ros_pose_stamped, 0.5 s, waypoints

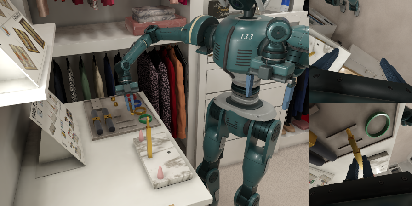R 402 -349 98, 19 50 -85, -88 47 8, 12. L 308 267 335, 0 0 -100, 0 100 0, 110. Base. Camera 1034 617 710, -56 -69 -46, -77 64 -4
right_pose: {position: {x: 0.4023, y: -0.3487, z: 0.0980}, orientation: {x: -0.484, y: 0.831, z: 0.174, w: 0.214}}
right_gripper: {position: 0.0119}
left_pose: {position: {x: 0.3080, y: 0.2666, z: 0.3355}, orientation: {x: -0.001, y: 1.000, z: 0.000, w: 0.000}}
left_gripper: {position: 0.1100}
base: {forward: 0.0000, left: 0.0000, turn_left: 0.000}

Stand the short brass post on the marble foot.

right_pose: {position: {x: 0.4094, y: -0.2885, z: 0.1253}, orientation: {x: -0.217, y: 0.922, z: 0.268, w: 0.179}}
right_gripper: {position: 0.0004}
left_pose: {position: {x: 0.3081, y: 0.2667, z: 0.3354}, orientation: {x: -0.001, y: 1.000, z: 0.000, w: 0.000}}
